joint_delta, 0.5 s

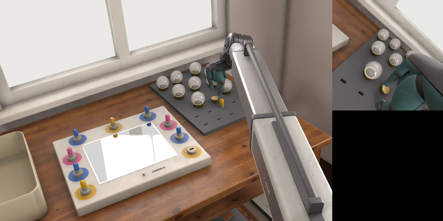R joints 50 95 276 18 -62 -31, 642 -609 888, 0 0 -100, 92 -39 0, 12, tips 15 26 122, 15 69 123, 6 36 87, -9 31 78, -18 32 70. Torso joints 526. Base. Camera -5 374 1566, 57 -62 -54, -78 -62 -10

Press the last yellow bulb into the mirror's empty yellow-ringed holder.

R519483524512510471499t500500500i500500500m500500500r500500499l500500501 B500500500
